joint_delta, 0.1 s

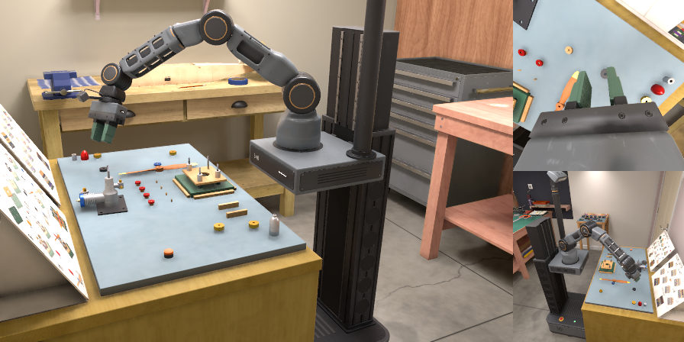R joints 26 47 76 35 51 92, 626 -188 125, 36 31 -88, 65 -76 -1, 28. Torso joints 532. Base. Camera 852 1285 550, -42 -84 -34, -90 44 2

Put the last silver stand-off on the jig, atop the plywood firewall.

R519546416471463651500 B500500500
